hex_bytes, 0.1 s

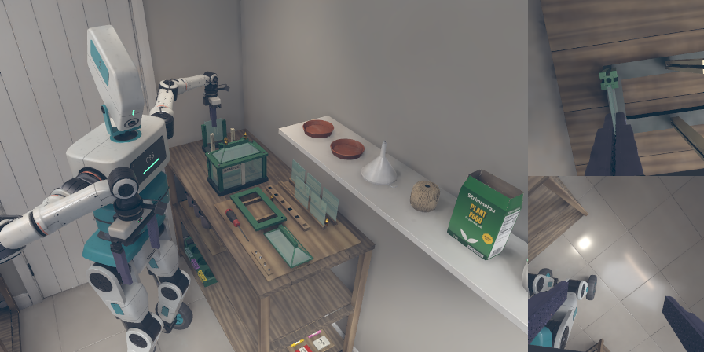R -332 817 797, 0 100 0, -32 0 -95, 128. L -272 1017 2002, 0 100 0, 49 0 -87, 2. Base. Camera 1159, 0 56 83, 100 0 0

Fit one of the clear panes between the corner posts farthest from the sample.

80080080080080080000080280183A800800800FFF800800800
